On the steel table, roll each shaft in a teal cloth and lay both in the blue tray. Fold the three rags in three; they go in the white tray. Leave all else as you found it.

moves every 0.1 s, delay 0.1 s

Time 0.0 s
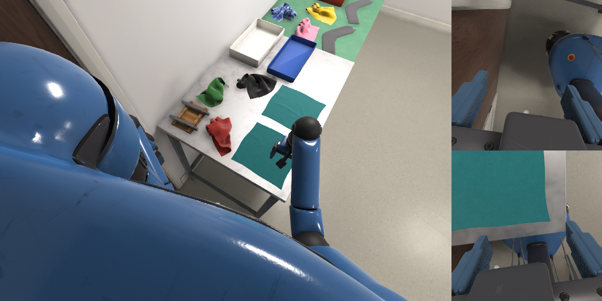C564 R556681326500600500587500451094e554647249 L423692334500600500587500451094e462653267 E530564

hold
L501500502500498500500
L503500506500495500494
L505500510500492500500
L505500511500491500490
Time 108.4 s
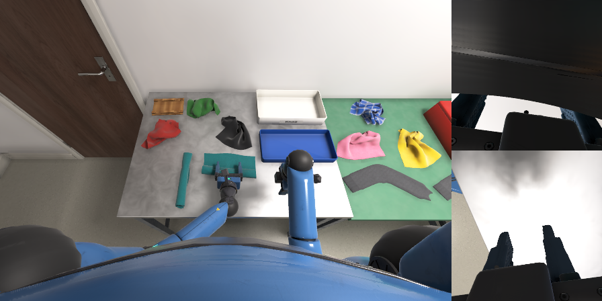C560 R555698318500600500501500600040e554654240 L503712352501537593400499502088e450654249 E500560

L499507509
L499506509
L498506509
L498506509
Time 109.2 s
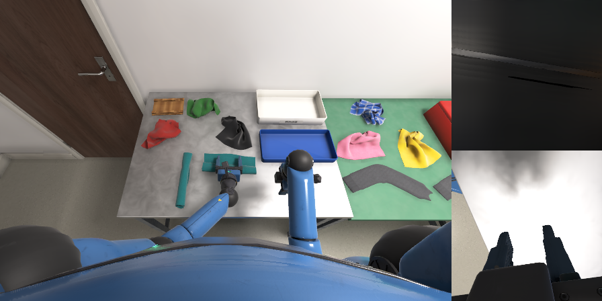C560 R555697318500600500501500600040e554654240 L503713361501538593400499502088e455653255 E500560

L499504503
hold
hold
hold
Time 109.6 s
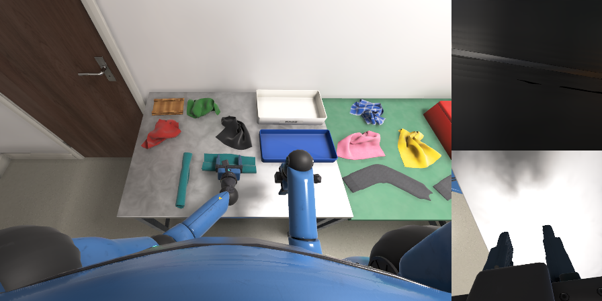C560 R555697319500600500501500600040e554654240 L503714363501538592400499502088e456652256 E500560

L499499500500500499500
L499498499
L499495495
L499492490
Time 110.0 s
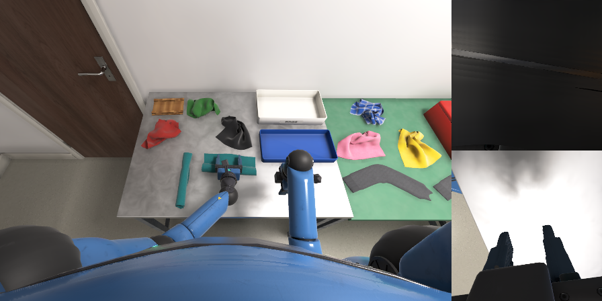C560 R555697318500600500501500600040e554654240 L503713362501538592400499502088e455653255 E500560

L499491486
L499492483
L500495484
L500498487
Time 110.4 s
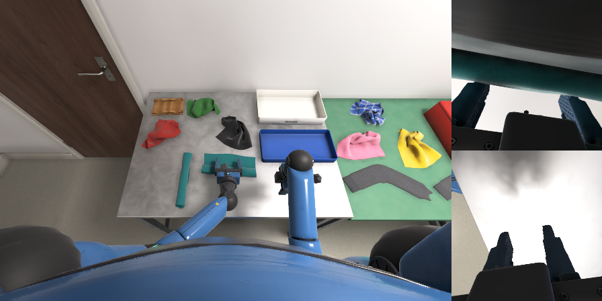C560 R556697318500600500501500600040e554654240 L502710356502538592400500502088e451653250 E500560

L500501492
L500503497
hold
hold
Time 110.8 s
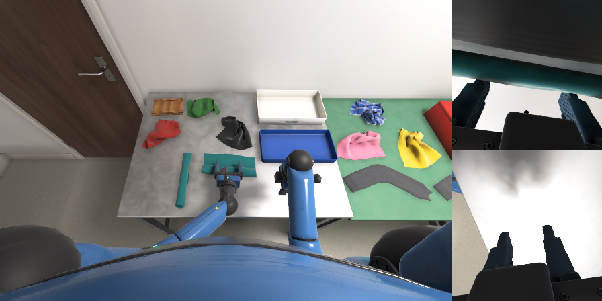C560 R556697318500600500501500600040e554654240 L502710353502538593400500502088e449654248 E500560

L500501500500500499500
L500502500
hold
hold
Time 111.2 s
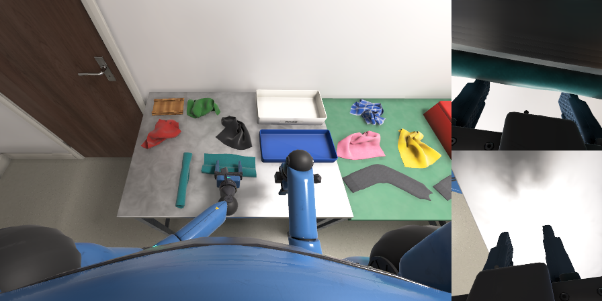C560 R556697318500600500501500600040e554654240 L503710353502537593400500502088e450654248 E500560

L500503503
L500504506
L500504507
L500503508
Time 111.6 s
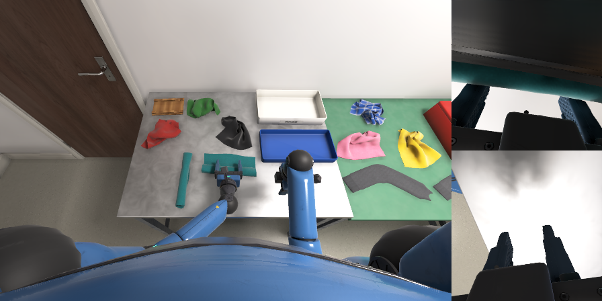C560 R556697318500600500501500600040e554654240 L503711354502537593400500502088e450653249 E500560

L500504508
L500504509
L500504509
L500504510
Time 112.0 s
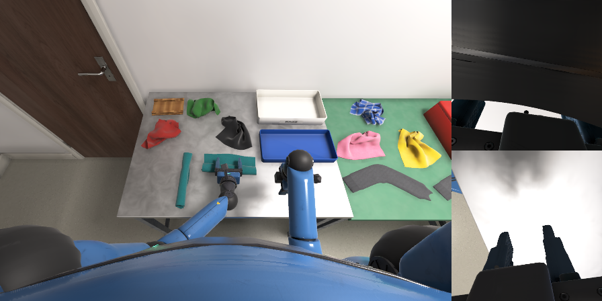C560 R556697318500600500501500600040e554654240 L503712358502538593400500502088e453653252 E500560

L500504510
L500505510
L500505510
L499505509
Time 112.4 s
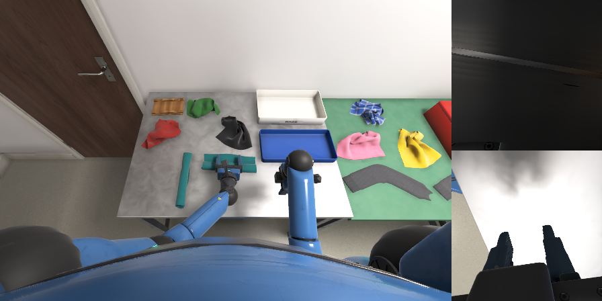C560 R555697319500600500501500600040e554654240 L503713363502538593400499502088e455653256 E500560

L499505509
L499506508
L499505508
L499505507
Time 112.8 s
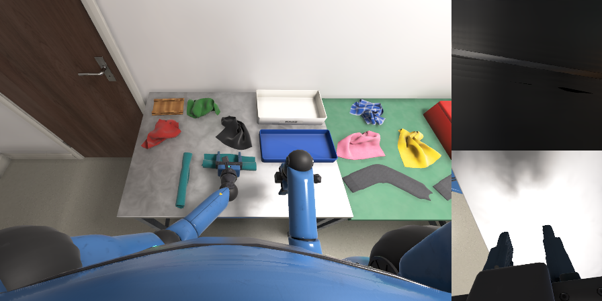C560 R555697319500600500501500600040e554654240 L503714367502538592400499502088e458652259 E500560

L498505506
L498505505
hold
hold
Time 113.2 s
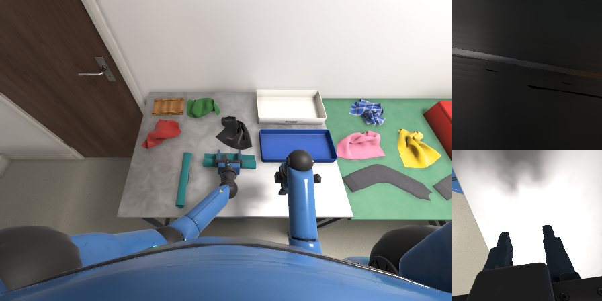C560 R555697319500600500501500600040e554654241 L503714370502538593400500502088e459651262 E500560

L499505501
hold
L500501501
L499500502
L499498500
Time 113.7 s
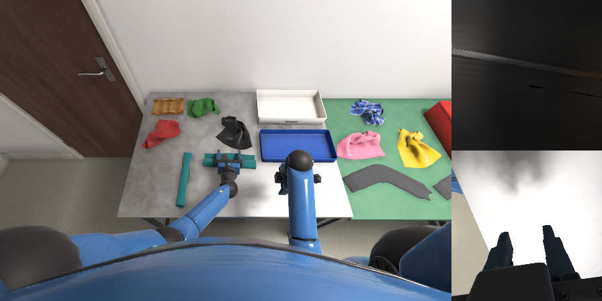C560 R556697319500600500501500600040e554654241 L503714370502538592400500502088e459651262 E500560

L499494493
L500490486
L500489482
L499492481
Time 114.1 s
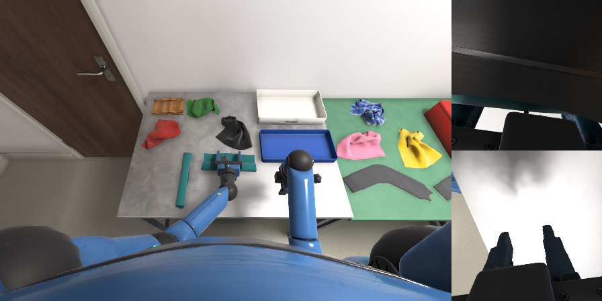C561 R555697318500600500501500600040e554654240 L503711365502538592400500502088e456652257 E500560

L499496483
L500499488
L500502494
L500503498
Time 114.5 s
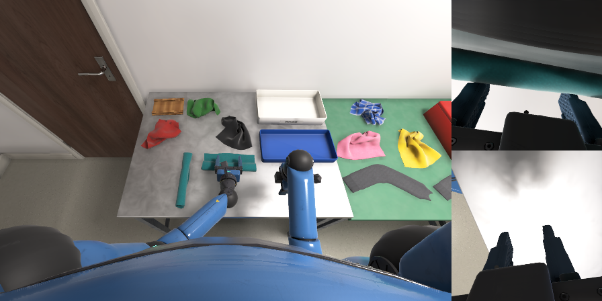C560 R556697318500600500501500600040e554654240 L503710359502538593400500502088e452653252 E500560

hold
hold
hold
L499502500
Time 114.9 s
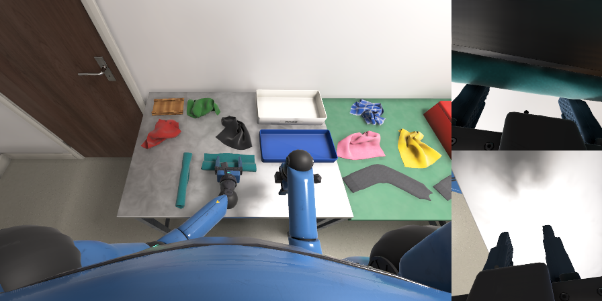C560 R555697318500600500501500600040e554654240 L503710359502538593400500502088e452653252 E500560

hold
L500502501
L500503503
L499503505
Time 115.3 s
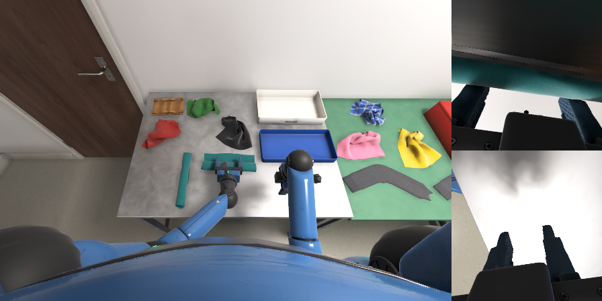C560 R556697318500600500501500600040e554654240 L503711359502538593400500502088e453653252 E500560

L499503506
L500504507
L501504507
L500503507
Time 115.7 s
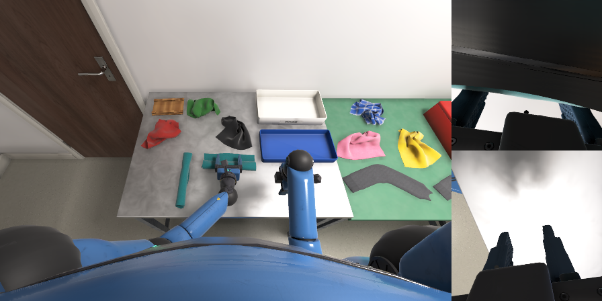C560 R556697318500600500501500600040e554654240 L503711362502538593400500502088e454653254 E500560

L500503508
L500504509
L500505509
L500505508
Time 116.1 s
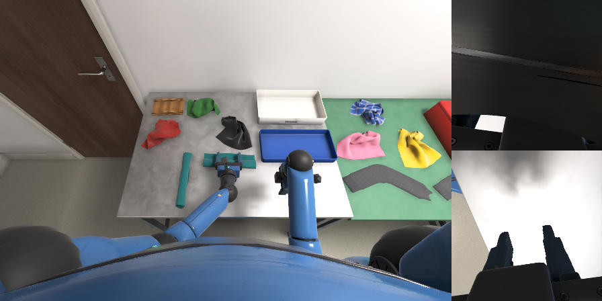C560 R556697318500600500501500600040e554654240 L503712365502538593400500502088e456652257 E500560

L500505508
L499505507
L499505507
L499504507
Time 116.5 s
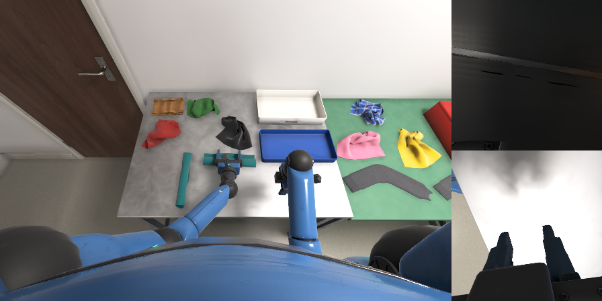C560 R556697319500600500501500600040e554654240 L503713370502538593400500502088e458651261 E500560

L499504506
L499504505
L499503504
L499503502
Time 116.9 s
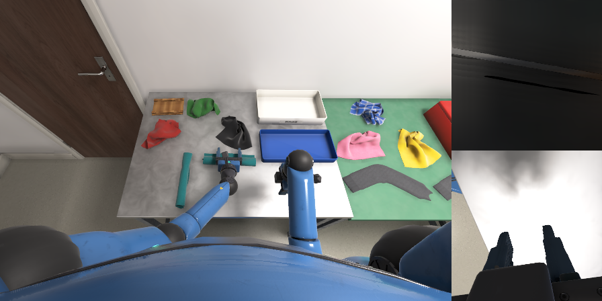C560 R556697318500600500501500600040e554654240 L503714372502538592400500502088e460651263 E500560

hold
hold
L499498501
L499495501
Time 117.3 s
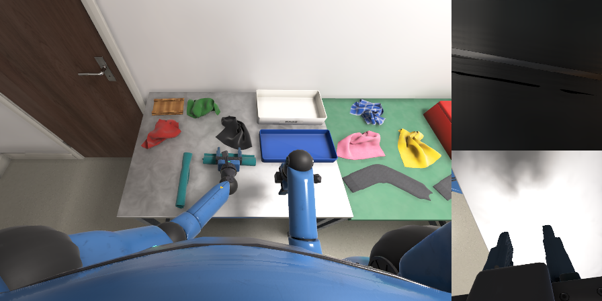C560 R555697319500600500501500600040e554654240 L503714373502538592400500502088e460650264 E500560

L500491497
L500489490
L499489485
L499491482
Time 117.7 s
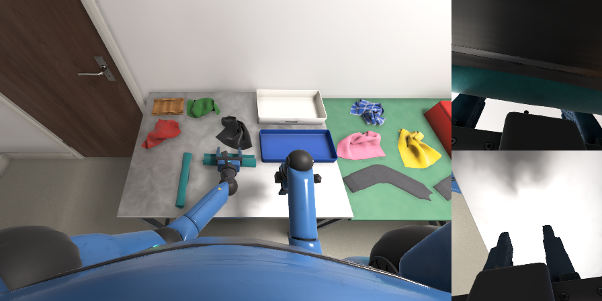C561 R555697318500600500501500600040e554654240 L503710370502538592400500502088e458651260 E500560

L500495483
L500498485
L500502491
L500504496
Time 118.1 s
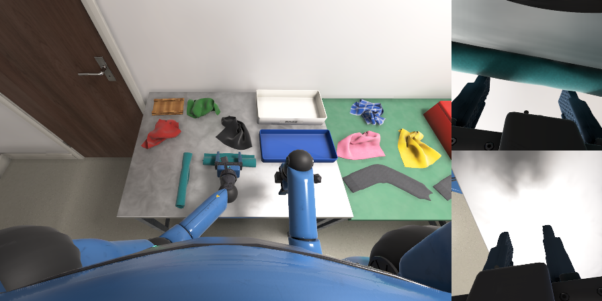C560 R556697318500600500501500600040e554654240 L503709363502538593400500502088e454653254 E500560

hold
hold
hold
L499499497
L499499495
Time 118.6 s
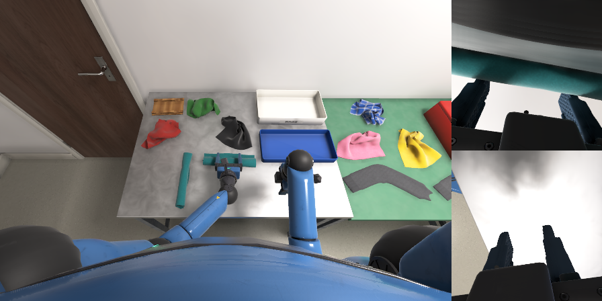C560 R555697318500600500501500600040e554654240 L503709362502538593400500502088e454653254 E500560

L500500495
L501500496
L500500497
hold
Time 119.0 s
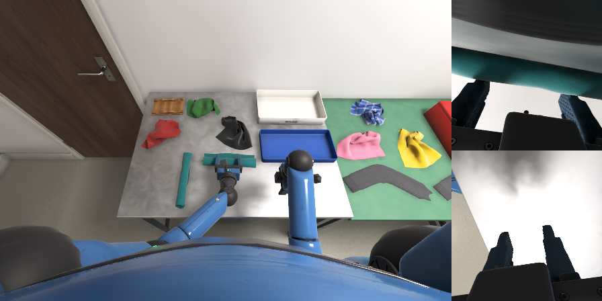C560 R556697318500600500501500600040e554654240 L503709360502538593400500502088e453653252 E500560

hold
hold
L500501499
L500502499
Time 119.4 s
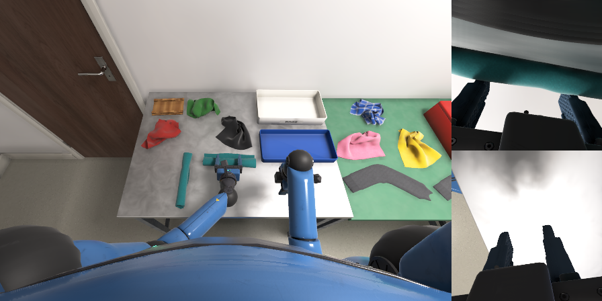C560 R556697318500600500501500600040e554654240 L503709360502538593400500502088e453653252 E500560

hold
hold
L500502502
L500503504
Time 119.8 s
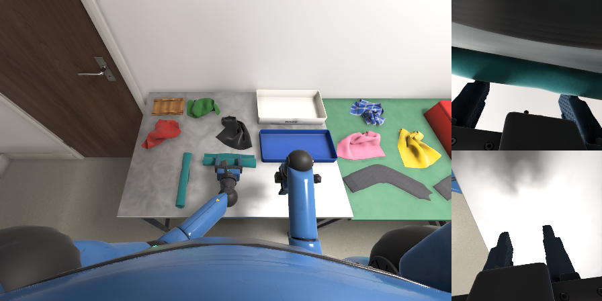C560 R556697318500600500501500600040e554654240 L503709360502537593400500502088e453653252 E500560

L500504505
L500504507
L500504508
L499504508
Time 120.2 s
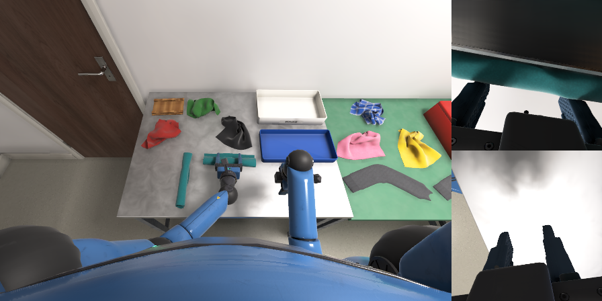C560 R556697318500600500501500600040e554654240 L503710363502537593400500502088e454653254 E500560

L499504508
L500505509
L500505509
L499506509
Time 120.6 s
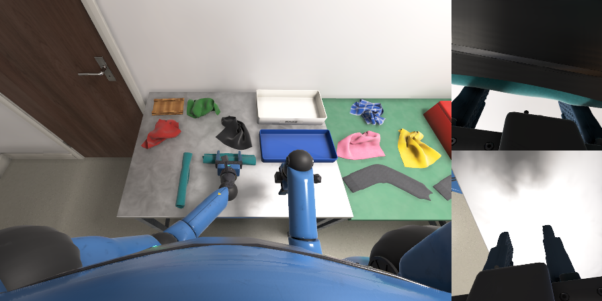C560 R556697318500600500501500600040e554654240 L503711367502537593400500502088e456652258 E500560

L499506509
L500506509
L500506510
L499505509
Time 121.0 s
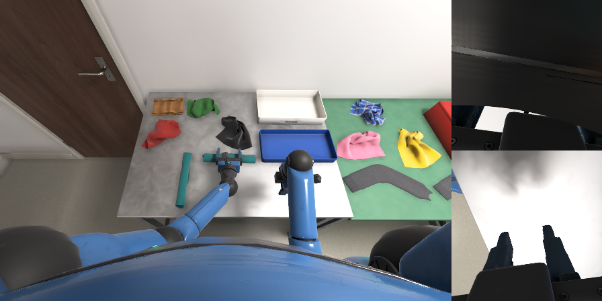C560 R555697319500600500501500600040e554654240 L503712372502537593400500502088e459651262 E500560

L499505508
L499505508
L499505508
L499505508
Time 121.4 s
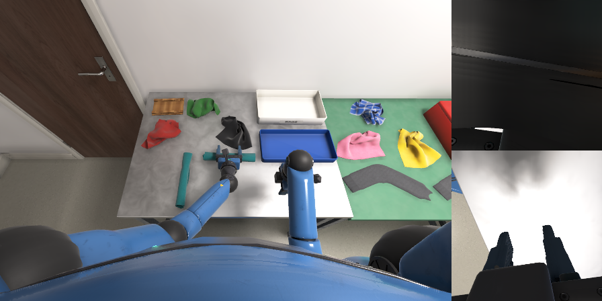C560 R555697319500600500501500600040e554654240 L503713375502538593400499502088e461650265 E500560

L499505506
L499504505
hold
hold
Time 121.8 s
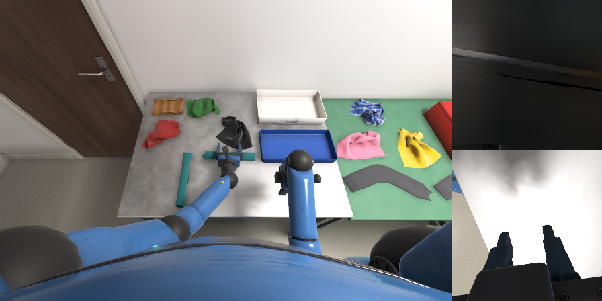C560 R556697319500600500501500600040e554654240 L503713378502538592400499502088e463649269 E500560

hold
hold
R499500501 L498498498499499499500
R499500502 L498493496497499499500
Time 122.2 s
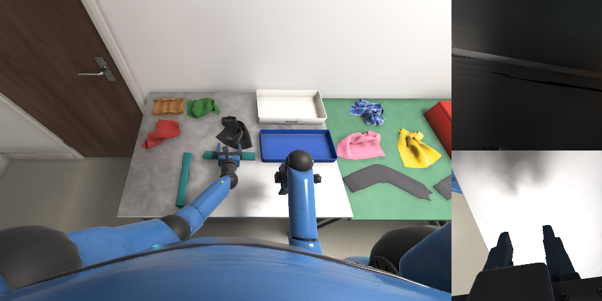C560 R555697319500600500501500600040e554654240 L503713378502538592400499502088e463649269 E500560

R498500502 L499487496495500499500
R497499502 L500484495494500500503
R497499504 L497484493494500500503
R496500506500500500505 L493485491493499499495
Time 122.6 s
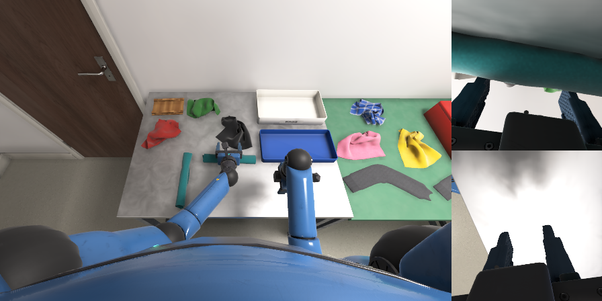C560 R554697319500600500501500600040e554654241 L503708376501546589400500502089e460651264 E500560

R494500510 L485484489492497496495
R491500514 L477483486490495494500
R489500517 L468484483489493493495
R488499520 L463484481489492491500
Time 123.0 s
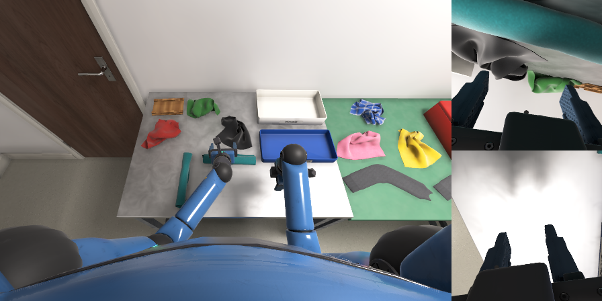C560 R551698324500600500501500600045e554654245 L495701370500558582400507496087e453653256 E500560

R487499521 L459485482489491491495
R486500521500500501503 L457487484489490491500
R486500521 L458490487489489491495
R486500520 L461494490489489491500
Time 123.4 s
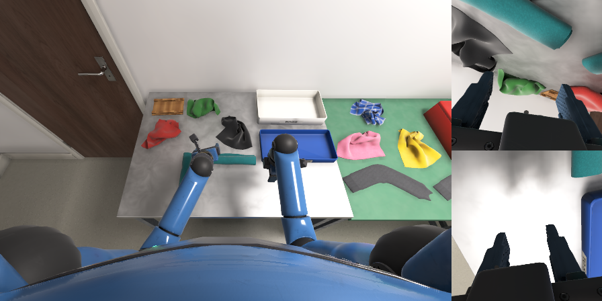C560 R545697334500600500502500600048e553653255 L477694362499571570404519480076e447654247 E500560

R485500519 L464497494489489492495
R484500519501500500503 L466499497490489493500
R483500519 L467499498490489493495
R482501519500500500500 L468499497490489493500
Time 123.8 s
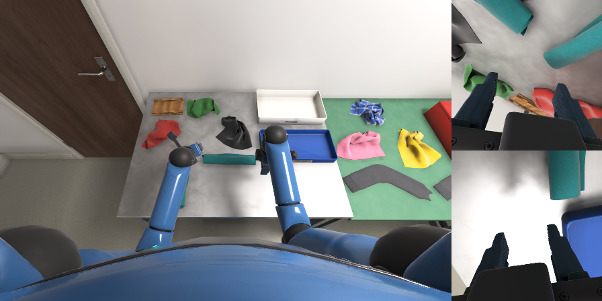C560 R538698342500600500502500600051e551652263 L461693359499581558412526461066e446654246 E500560

R480501520 L468499497490489493495
R479501521 L468500497490489494500
R478501521 L468500497490488494495
R478502520500500500506 L468500497490488494500
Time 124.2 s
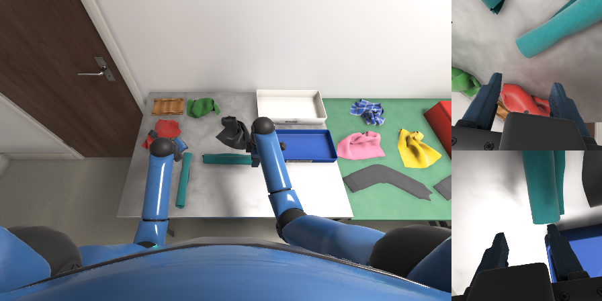C560 R529698352500600500502500600051e548649273 L447693358500589545423528443056e446653252 E500560

R478502518 L469499497491488495495
R478502517501500501503 L469499497491488496500
R479502515 L470500497492488496495
R480502513 L471500497492488497500
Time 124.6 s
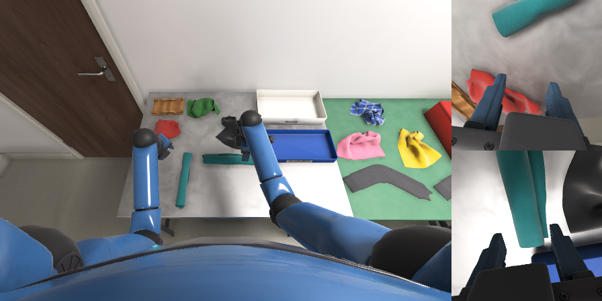C560 R519700359500600500502500600057e543645282 L433692356500595532437525426046e444653259 E500560

R481503510500500500500 L471500497493489497494
R482503508 L471499498494490497500
R483504505 L472500498494490498500
R485505502 L472500498495490498500
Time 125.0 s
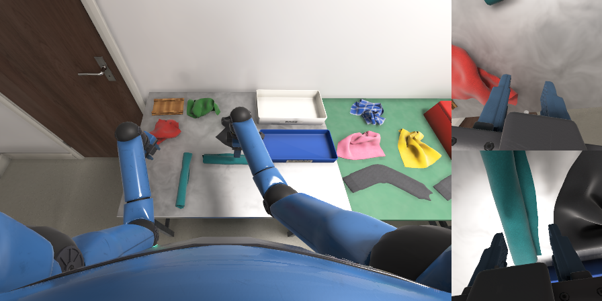C560 R511701364500600500502500600054e539641288 L420693355501598522452520415040e441651266 E500560

R485507501 L472500498496490499500
R486509501 L473500498496491499500
R488508501 L476500498497492499500
R491507501 L481500498498494499500
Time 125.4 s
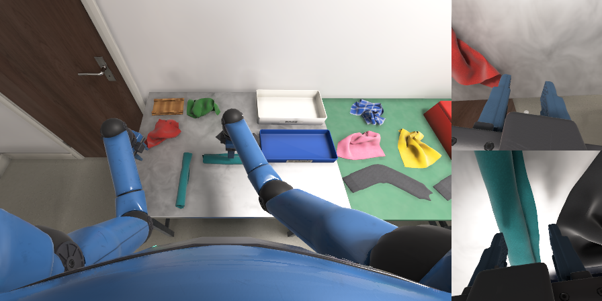C560 R505704364500600500502500600054e535639291 L409693354500599516464515408040e436649271 E500560

R496504500 L490500499
L497499500
hold
hold
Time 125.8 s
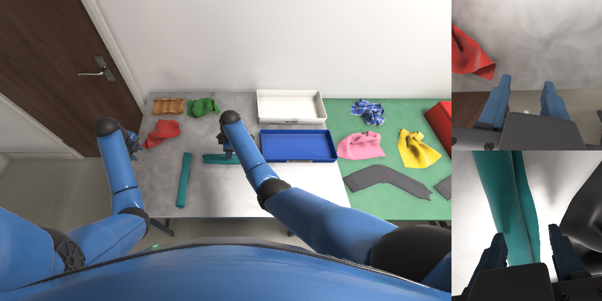C561 R503706364500600500502500600054e534639291 L404693354501599514469514406040e434648273 E500560

R500500500
hold
R499500498503500500504
R499501494507500500500
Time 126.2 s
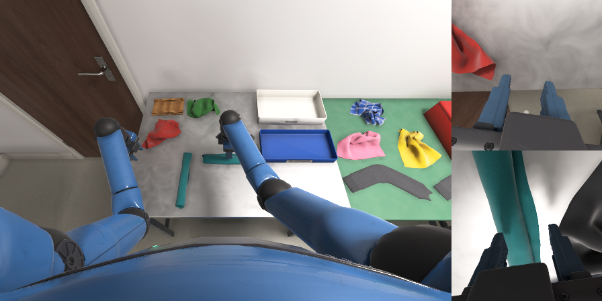C560 R503706364500600500502500600054e534639292 L404693354501599515469514406040e434648273 E500560

R500502490510500499500
R500503488512500499500
R500504490512500500500
R500505494509500500500
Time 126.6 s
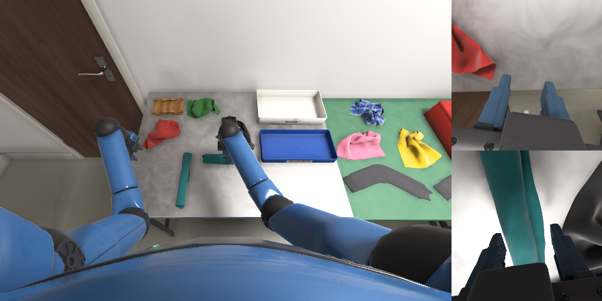C560 R502707360500599516502484599058e537645281 L404693354501599515469514406040e434648273 E500560

R500509498506500500500
R500514500504500500500
R500514500502500500503
R500510500502500500500
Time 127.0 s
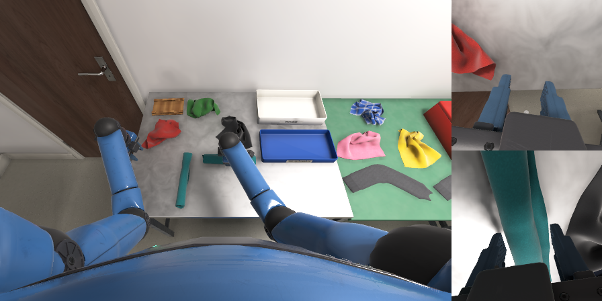C560 R502711359500597524502476597058e539648274 L404693354501599515469514406040e434648273 E500560

R500507500501500500493
R500504500
R500502500
R500501500500500500493
